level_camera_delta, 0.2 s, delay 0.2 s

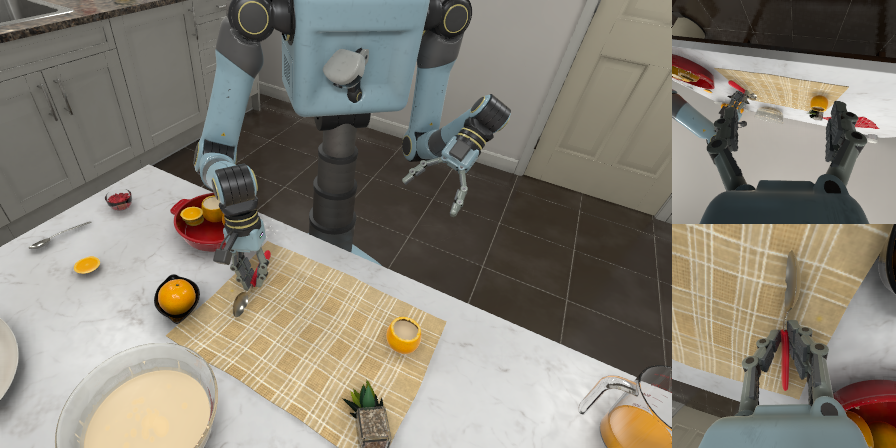R -127 671 580, 12 98 -15, -97 15 19, 9. L 242 538 730, -54 70 -47, 78 20 -60, 104. Camera 1454, 5 65 76, 100 -7 0

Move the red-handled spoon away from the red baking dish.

R497503482500500500501 L500500500
